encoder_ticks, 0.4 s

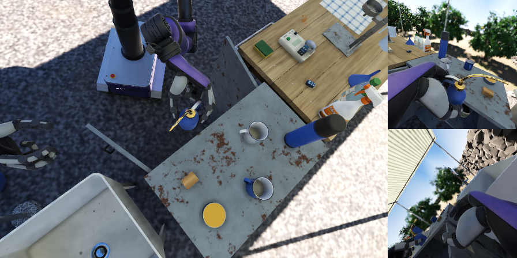R joints 74 21 -84 43 1 50 159, 975 -28 967, -31 95 0, 95 31 0, 66, tips 27 35 217, 36 128 219, 7 128 219, -22 129 213, -36 66 95. L joints 31 11 -10 121 149 106 -82, 823 493 982, 74 2 -67, 3 -100 1, 69, tips 26 -32 218, 41 -127 219, 11 -127 219, -18 -75 98, -39 -73 89. Torso joints 407. Camera 1107 442 1710, -30 10 -95, -8 99 13
2887,2284,1088,2537,2063,2619,3859,66,27,35,217,36,128,219,7,128,219,-22,129,213,-36,66,95,2403,2176,1935,3419,3739,3250,1114,69,26,-32,218,41,-127,219,11,-127,219,-18,-75,98,-39,-73,89,407

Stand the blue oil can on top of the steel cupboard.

2888,2282,1088,2533,2063,2623,3860,66,27,36,217,37,128,219,7,128,219,-22,129,213,-36,66,95,2477,2201,1985,3296,3808,3159,1097,54,30,-66,211,40,-110,216,10,-113,214,-17,-75,98,-37,-72,90,407
